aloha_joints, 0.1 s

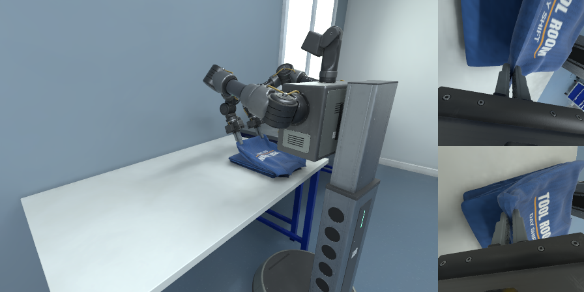R joints 109 2 -134 79 -64 51 61, 495 -130 123, -45 -7 -89, -88 -14 46, 7. L joints 107 4 -124 83 -60 48 -91, 475 66 129, -45 -7 -89, -88 -14 46, 7. Torso joints 705. Base. Camera -426 902 531, 75 -57 -33, -61 -80 -1
[1.874, 0.065, -2.167, 1.453, -1.041, 0.838, -1.594, 0.06, 1.907, 0.027, -2.337, 1.380, -1.123, 0.899, 1.069, 0.07, 0.705, 0.000, 0.000, 0.000]

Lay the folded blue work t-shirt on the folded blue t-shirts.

[1.873, 0.065, -2.169, 1.451, -1.041, 0.839, -1.597, 0.04, 1.906, 0.025, -2.339, 1.376, -1.123, 0.901, 1.067, 0.05, 0.705, 0.000, 0.000, 0.000]
